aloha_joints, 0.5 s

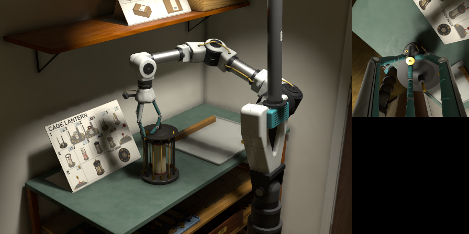R joints 117 4 -101 74 -66 88 -38, 508 148 233, 0 0 -100, 26 -96 0, 31, tips 0 -22 200, 19 11 199, -19 11 199. Torso joints 299. Base. Camera -777 1592 1108, 57 -73 -38, -79 -61 0
[2.035, 0.062, -1.757, 1.287, -1.158, 1.531, -0.657, 0.17, 0.000, -0.022, 0.200, 0.019, 0.011, 0.199, -0.019, 0.011, 0.199, 0.299, 0.000, 0.000, 0.000]

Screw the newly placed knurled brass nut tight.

[1.956, 0.065, -1.646, 1.274, -1.260, 1.612, -1.919, 0.18, 0.000, -0.022, 0.200, 0.019, 0.011, 0.199, -0.019, 0.011, 0.199, 0.299, 0.000, 0.000, 0.000]
